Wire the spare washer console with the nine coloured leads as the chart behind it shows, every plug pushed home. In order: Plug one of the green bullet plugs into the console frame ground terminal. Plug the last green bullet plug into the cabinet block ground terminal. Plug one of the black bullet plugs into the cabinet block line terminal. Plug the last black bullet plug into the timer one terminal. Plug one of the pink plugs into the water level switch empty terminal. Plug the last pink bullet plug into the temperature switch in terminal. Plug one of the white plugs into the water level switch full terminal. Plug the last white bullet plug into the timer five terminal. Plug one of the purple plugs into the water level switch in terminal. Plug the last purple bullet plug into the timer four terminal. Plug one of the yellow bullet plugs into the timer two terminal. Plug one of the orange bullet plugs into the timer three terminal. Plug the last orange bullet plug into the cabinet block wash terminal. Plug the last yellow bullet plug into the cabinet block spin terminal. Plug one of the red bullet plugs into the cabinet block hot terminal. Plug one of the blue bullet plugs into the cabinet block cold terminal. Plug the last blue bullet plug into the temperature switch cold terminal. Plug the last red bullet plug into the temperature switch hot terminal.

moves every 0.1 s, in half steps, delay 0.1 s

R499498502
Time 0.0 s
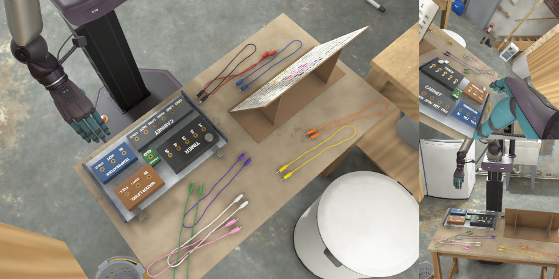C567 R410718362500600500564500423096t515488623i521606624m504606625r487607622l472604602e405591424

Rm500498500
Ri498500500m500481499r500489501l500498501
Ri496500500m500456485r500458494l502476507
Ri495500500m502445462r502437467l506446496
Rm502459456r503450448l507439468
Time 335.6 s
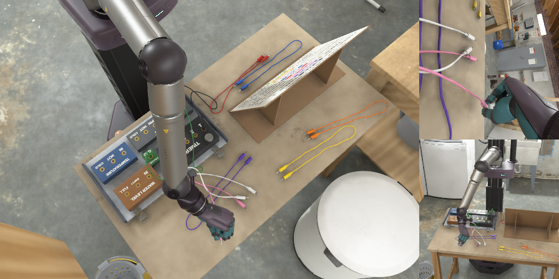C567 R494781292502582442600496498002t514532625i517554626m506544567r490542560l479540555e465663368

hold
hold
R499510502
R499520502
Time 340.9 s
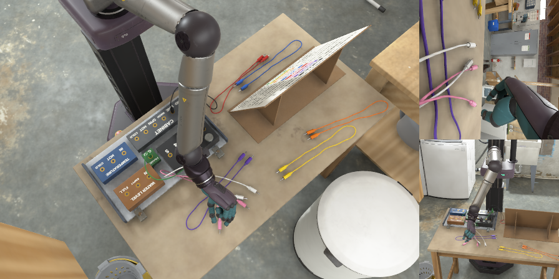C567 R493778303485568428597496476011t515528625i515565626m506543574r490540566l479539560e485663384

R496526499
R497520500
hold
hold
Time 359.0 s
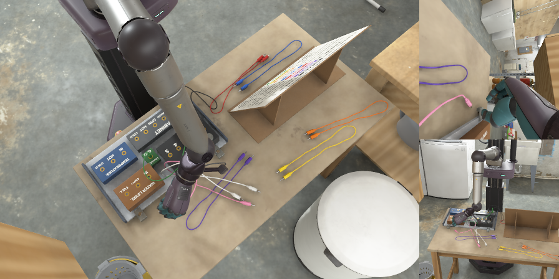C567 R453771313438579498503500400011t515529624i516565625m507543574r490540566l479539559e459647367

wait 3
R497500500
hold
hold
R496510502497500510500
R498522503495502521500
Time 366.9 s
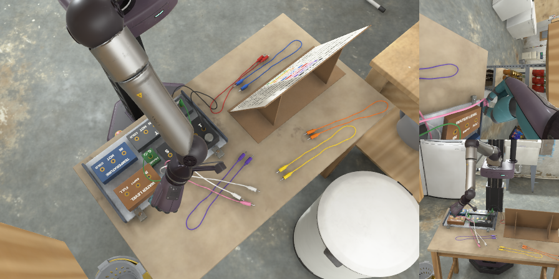C567 R453749316452584525493524403000t514537624i517557626m507545563r490543556l478542551e441629367

R453484535506494450500t503517494i502483493
R445492532503494451500
R444496531499494450500t503516494
R443498528499494450500e398474523
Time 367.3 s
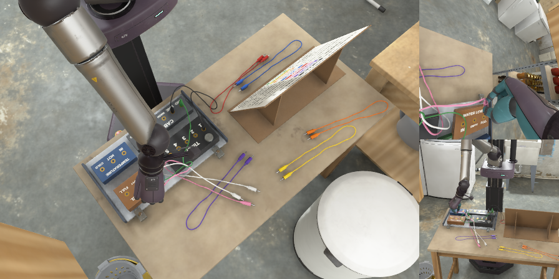C567 R447747321477594526503528404000t514536624i517557626m507545563r490543556l478542551e424618371

R447498526496496453500e408482523
R451500524495496455500e418490518
R457504523494496459500t502513496i501487496e401506515
R460510525495498462500e351536517
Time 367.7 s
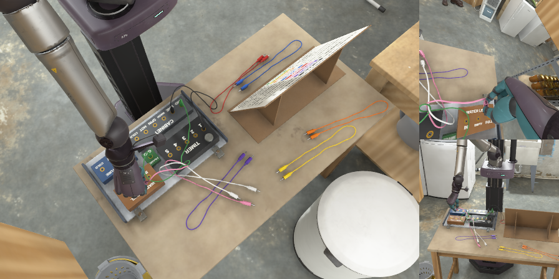C567 R439747325502597524513523404000t514536624i517557626m507545563r490543556l478542551e409614375

R461514524495498462500t502510497i500491497e312566526
R459514520492500460500t502512496i501489496e292592544
R457520519488502457500t503513496i502487496e291618563
R458528517486504454500t503515495i503485495e301642580
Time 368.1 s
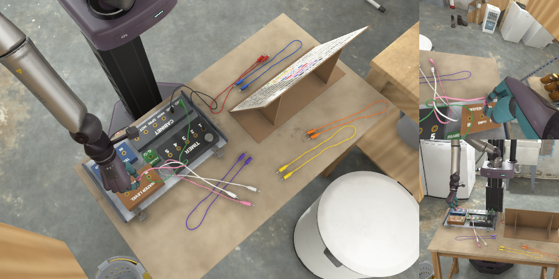C567 R433750328523595521519517403000t514536624i516558626m507545563r490543556l478542551e382623379

R461538517486506451500t503516494i503484494e326660590
R468548514486506454500t502517494i503483493
R477560511489506460500
R487566508491504471500t502516495i502484494
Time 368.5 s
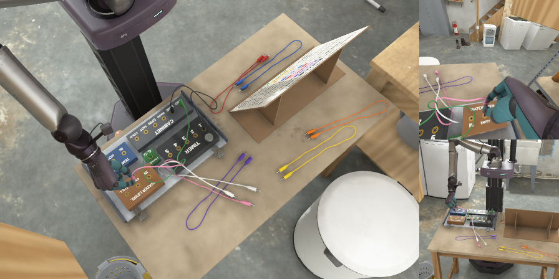C567 R428756331548587513519504402000t514537624i517557626m507545563r490543556l478542551e352647392

R494562505t502511496i500489496
R498550503497502493500t502508498i500492498
R500530503m500500501l501500501
Rr500499501
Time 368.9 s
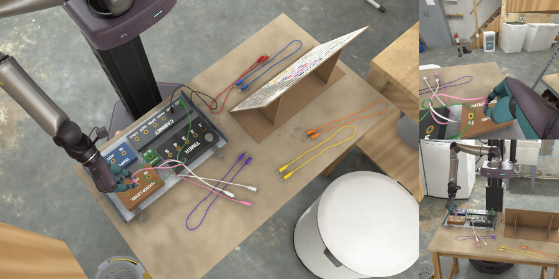C567 R427766331557582510517500402000t514536624i516558627m507545563r490543556l478542551e344666399

Ri501491497
hold
hold
hold
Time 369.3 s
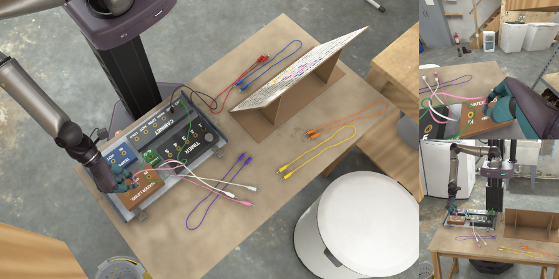C567 R427767331557582510517500401000t514536624i516558626m507545564r490542557l478542552e344668399

hold
R503498502
hold
hold
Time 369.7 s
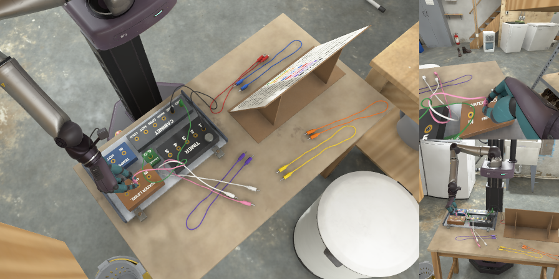C567 R427767331557582510517500401000t514536624i516558626m507545564r490542557l478542552e344668399

hold
hold
Rt500509497m500500501
hold
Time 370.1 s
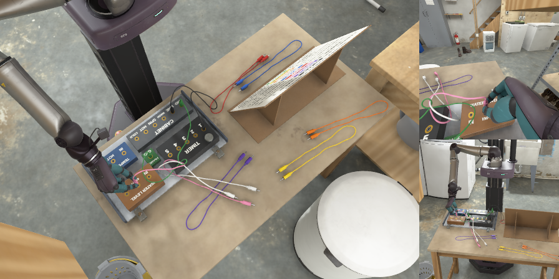C567 R427767331557582510517500401000t514536624i516558626m507545564r490542557l478542552e344668399

hold
R502504501
R500512503499498504500
R500516503
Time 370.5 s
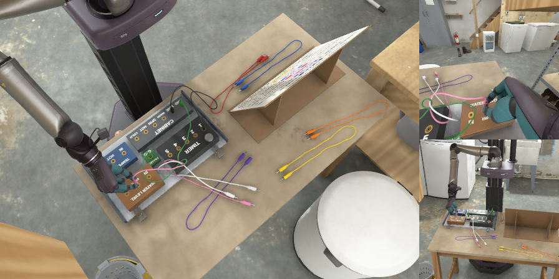C567 R427767331557582510517500401000t514536624i516558626m507545565r490542557l478542552e344669399

R500514503
R502512501500500503500
R502508501
hold
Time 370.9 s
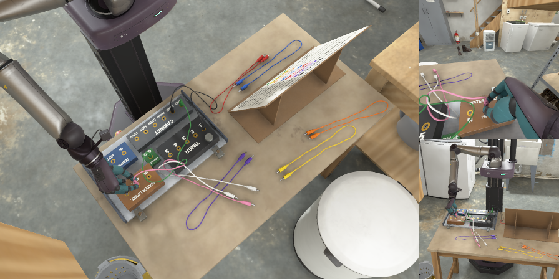C567 R427770331555583510518500402000t514536624i516558626m507545565r490542557l478542552e344670399

R500502503
hold
hold
hold
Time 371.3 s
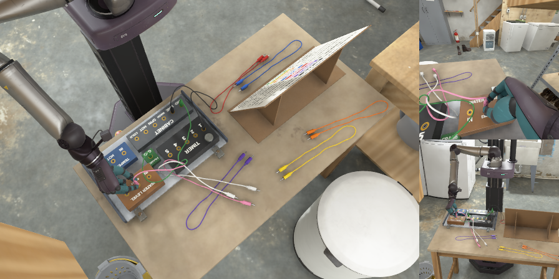C567 R427770331554583510518500402000t514536624i516558626m507545565r490542557l478542552e344671398

R500502503
R500504503
R500506503
R502506501
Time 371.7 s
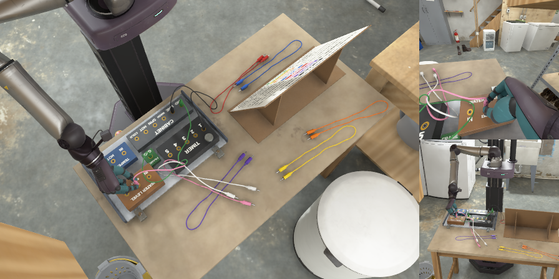C567 R427771331555583510518500402000t514536624i516558626m507545565r490542557l478542552e344671398

Rt501510497i502490497m500500499
Rt501512496i502488496r500501499
Rt501513495i502486495
Rt501515495i502485495m500500499l500500499
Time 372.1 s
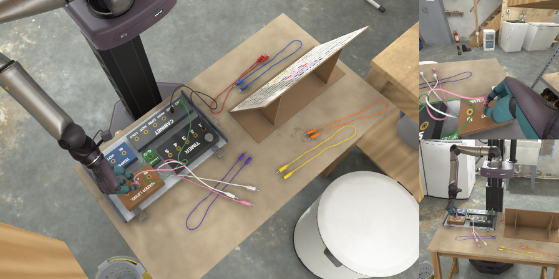C567 R427771331555583510518500402000t514537624i516558626m507545564r490543557l478542552e344672398

R500502503t502516494i503484494
Rt501517494i503483494
hold
hold
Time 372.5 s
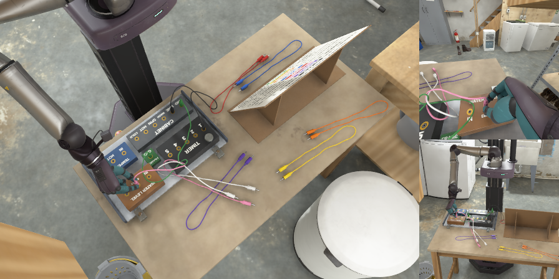C567 R427771331555583510518500402000t514537624i516558626m507545563r490543556l478542551e344672398

hold
R500504503
R500506503
hold
R500506503
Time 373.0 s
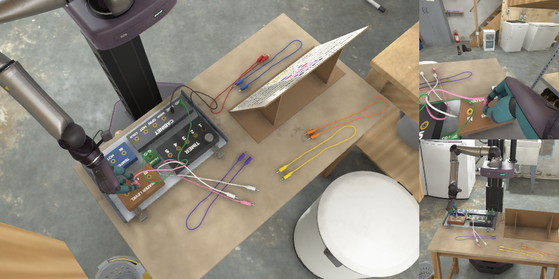C567 R427771331555583510518500402000t513537624i516558626m507545563r490543556l478542551e344672399

hold
hold
hold
R500504503t503519493i503480492
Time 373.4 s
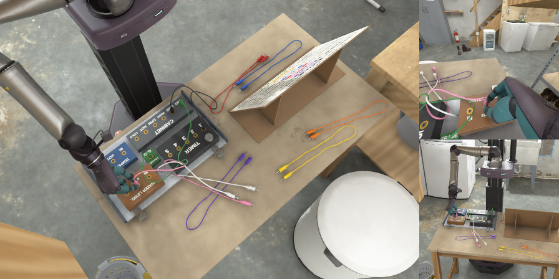C567 R427772331555583510518500402000t513537624i516558626m507545563r490543556l478542551e344672399

R500508503t505526489i505473488
R499510504t505527488i506472487
R499512504
R499514504
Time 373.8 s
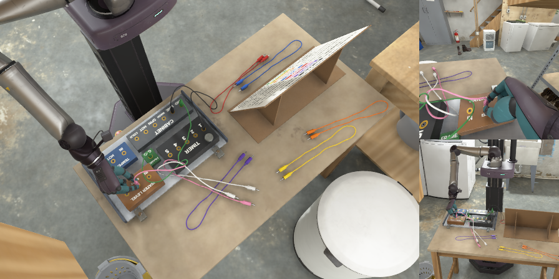C567 R427772332555583510518500402000t513538624i516558626m507545563r490543556l478542551e344673399

R499514504
R499514504
R499514504
hold
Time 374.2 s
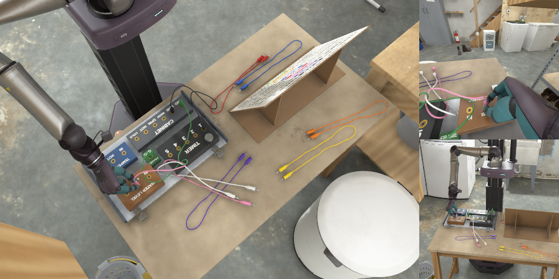C567 R427773332555583510518500402000t514538624i516558626m507545563r490543556l478542551e344674399

hold
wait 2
R500502503
R502498501t502520492i504478491
Rt500507498i501492498
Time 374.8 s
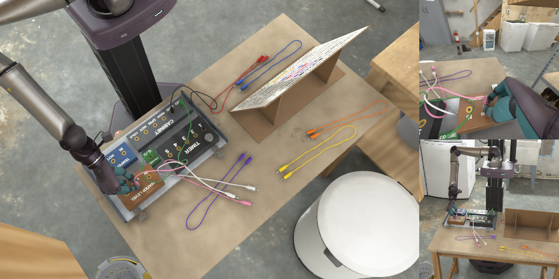C567 R427774331555583510518500402000t514538624i516558626m507545563r490543556l478542551e344674399

Rt500499500i499501500
Rt500497500i498503500
Rt500495500i499505500
Rt501491500i499507499m500498503r500498503l500499504
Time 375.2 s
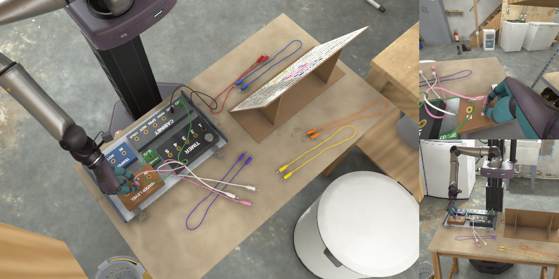C567 R427774332554583510518500402002t513536624i515561627m507545563r490543556l478542551e344674399

Rt502494500i500505498m500499504r500499503l500499503
Ri500502499m499499508r500498507l501498506
Rr500500504l500500503
Ri500499500m500500503r500500504l500500503
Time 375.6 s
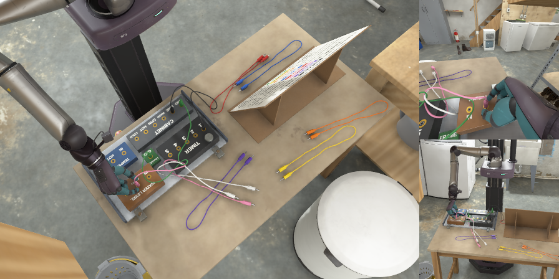C567 R427774332554583510518500402011t515529624i515566625m507543568r490541560l478540555e344674399

Rm500500502r500500502l500500502
Rm500500502
Ri500499500r500500502
Rm500500502r500499501l501500501
Rr500499501
R497490500
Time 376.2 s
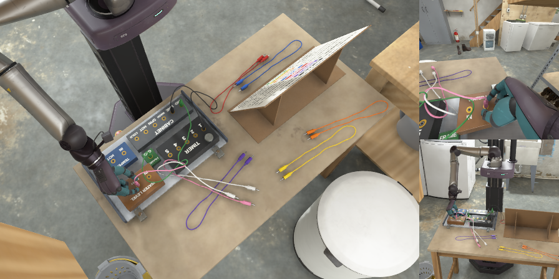C567 R427774331554583510518500402010t515529624i515565625m506543573r490541565l479540559e344674399

R493476500m500501501l500499501
R486454500
R481432499
R481416499501502498500
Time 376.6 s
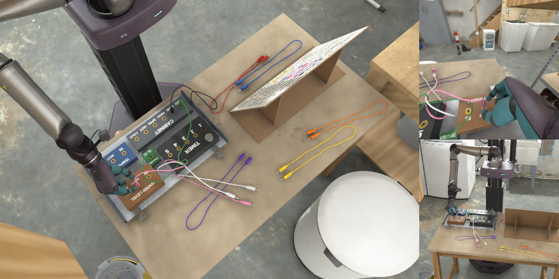C567 R425769331554583510518500402010t515529624i515565625m507544574r490540566l479539560e344670399

R486410500506506499500
R490420500512514496500
R493442503521524495500
R495464504527532492500
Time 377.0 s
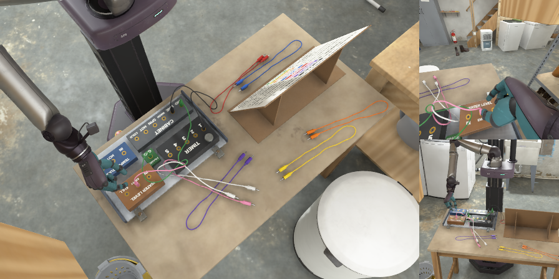C567 R423755331556582511513504401011t515529624i515565625m507544574r490540566l479539560e346653398

R495478504529538494500
R493484503529540494500
R495486504529540494500
R493484503528540495500
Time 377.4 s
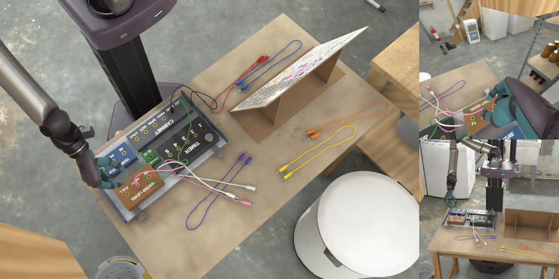C567 R422751331562578511492521403011t515529624i515565625m507544574r490540566l479539560e349643397

R492486504528540495500
R492486504528540495500e530454489
R492486504527542497500e530456489
R494486505527542497500e529460491
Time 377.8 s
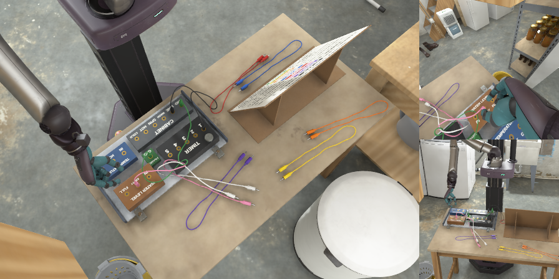C567 R421749331566574509471537412011t515529624i515565625m507544574r490540566l479539560e353637396

R494486505526542499500e523466495
R494484505524542497500e520472497
R494484505524542497500e518472498
R495484507524544497500
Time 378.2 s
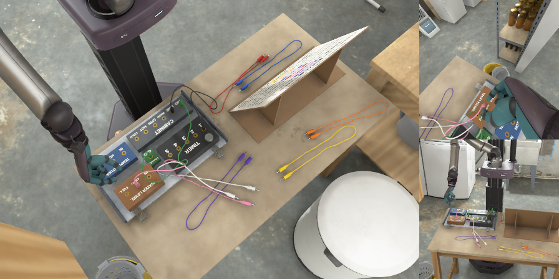C567 R419746331569572503451549428011t515529624i515565625m507544574r490540566l479539560e357631395

R497486508524544497500
R497484508522544496500
R498484506522544496500
R498484506520544497500e516482499
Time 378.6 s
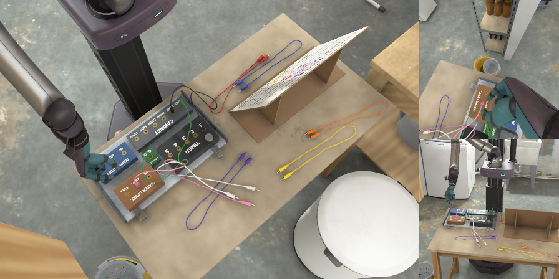C567 R419744332570571494436559450011t515529624i515565625m507544574r490540566l479539560e360626395

R500484507520544497500
R503484507520544497500
R504482508521544495500
R507484507521544495500
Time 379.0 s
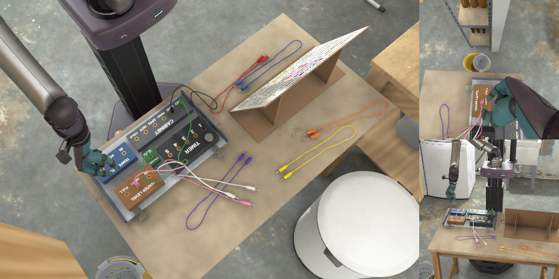C567 R418741332569571484428565475011t515529624i515565625m507544574r490540566l479539560e363623395

R507484507521544495500e512488496
R510484507519544494500e511490495
R513482506519546494500e511490495
R515482506517546493500
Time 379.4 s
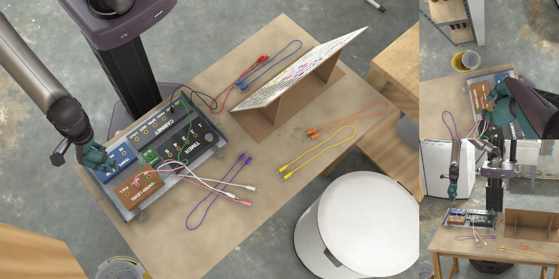C567 R419738333566571475427569502011t515529624i515565625m507544574r490540566l479539560e365620394

R518482506519546491500
R523480506519544491500
R527480507520544489500e523484492
R530480506518544488500e537474489
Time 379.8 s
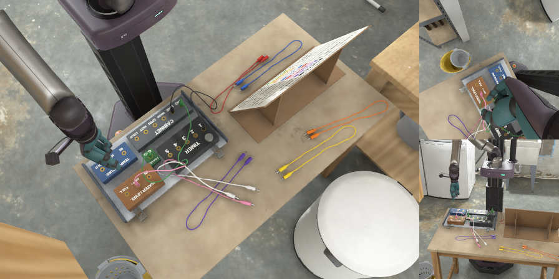C567 R422735333561571465435570529011t515529624i515565625m507544574r490540566l479539560e368618393

R533480506519544487500e550468489
R537480504519542487500e554466489
R541478504520542485500e554468489
R545478505522542483500e551472490
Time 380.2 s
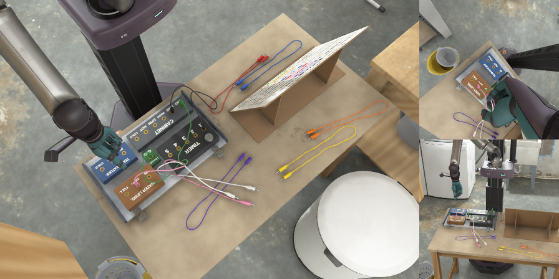C567 R428732334557571458450570552011t515529624i515565625m507544574r490540566l479539560e375613391

R550476506522540483500e549476490
R554478507523540482500e547480489
R561476507524538480500e545482488
R566476507527536480500e546486486
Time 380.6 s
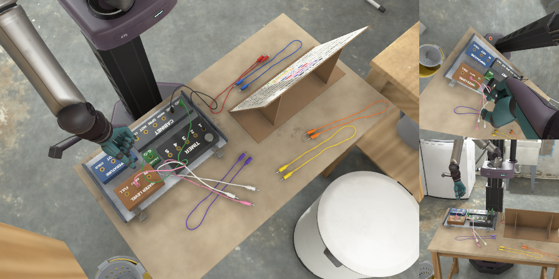C567 R436729334553571454472566570011t515529624i515565625m507544574r490540566l479539560e384609390

R572474509529534479500e546488486
R575474512531532478500e548492485
R580472515532528479500e549494483
R583472517535526478500e551498480
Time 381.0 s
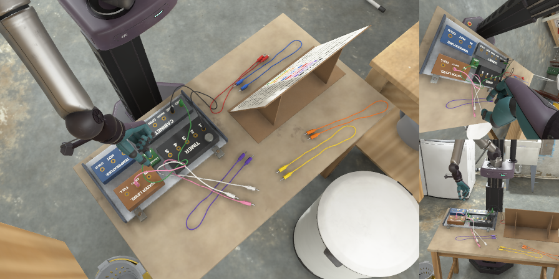C567 R448725336552573456495554584011t515529624i515565625m507544574r490540566l479539560e392607387

R585472521539522479500e555502478
R588472525541518480500e559504476
R588472531544514482500e563508473
R585474533545508485500e567512471
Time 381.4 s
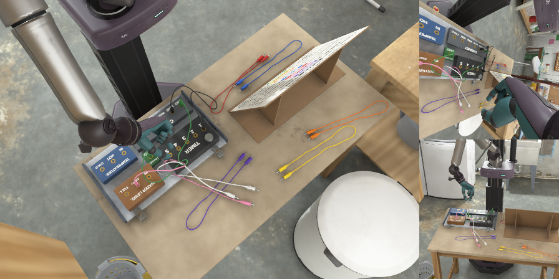C567 R463720339556576466511534594011t515529624i515565625m507544574r490540566l479539560e401606384

R579474534545504488500e568518470
R568476531543500491500e566518473
R560480530533498494500e567512481
R544486524522498496500e559506490
